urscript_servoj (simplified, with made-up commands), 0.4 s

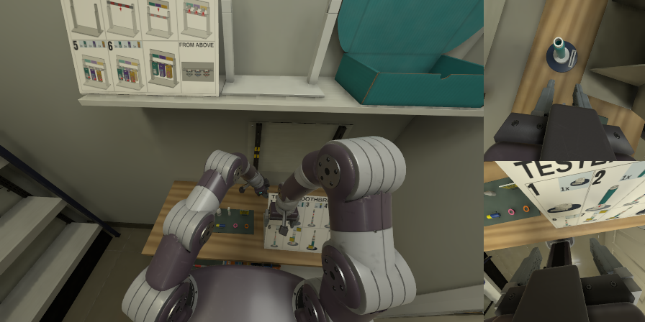R joints -12 13 17 130 0 20 12, 325 -132 1094, 0 0 -100, 0 -100 0, 94. L joints -24 58 5 82 57 24 -111, 533 -103 1006, 17 -45 -88, -98 -13 -12, 37. Torso joints 860. Base. Camera 25 3 1739, 71 4 -70, 5 -100 0
right: servoj([-0.2145, 0.2196, 0.2914, 2.2744, 0.0003, 0.3577, 0.2141])
right: rq_move(0)
left: servoj([-0.4159, 1.0151, 0.0901, 1.4329, 0.9921, 0.4190, -1.9378])
left: rq_move(154)
set_torso([0.860])
set_base([0.000, 0.000, 0.0000])

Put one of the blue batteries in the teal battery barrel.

right: servoj([-0.2153, 0.2193, 0.2914, 2.2745, -0.0024, 0.3570, 0.2175])
left: servoj([-0.3302, 0.8417, 0.2011, 1.6603, 0.9009, 0.3021, -2.0704])
left: rq_move(162)
set_base([0.000, 0.000, 0.0003])
